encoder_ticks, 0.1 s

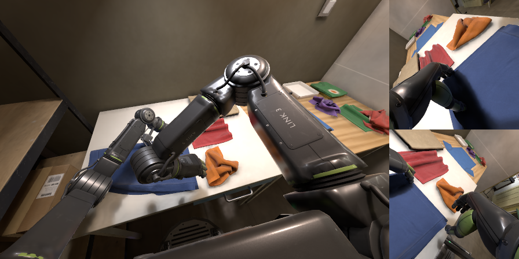R joints 102 -1 -111 117 -84 103 7, 302 -39 916, 0 0 -100, 32 -95 0, 48, tips 15 15 124, 21 78 125, 4 79 125, -13 79 121, -28 81 109. L joints 49 9 -44 68 70 -83 -60, 504 -3 823, -1 0 -100, 13 99 0, 88, tips 15 5 124, 21 -98 125, 4 -98 125, -13 -99 122, -27 -96 106. Torso joints 415. Base. Head -12 48. Camera 100 -16 1383, 65 -14 -75, -22 -98 0
3206,2036,786,3382,1090,3215,2128,48,15,15,124,21,78,125,4,79,125,-13,79,121,-28,81,109,2609,2155,1547,2820,2846,1103,1363,88,15,5,124,21,-98,125,4,-98,125,-13,-99,122,-27,-96,106,415,0,0,2048,1907,2595

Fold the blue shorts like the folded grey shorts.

3206,2036,786,3382,1090,3215,2128,48,15,15,124,21,78,125,4,79,125,-13,79,121,-28,81,109,2624,2144,1549,2782,2849,1105,1343,88,15,4,124,21,-98,125,4,-97,125,-13,-99,122,-28,-98,105,415,0,0,2048,1907,2595
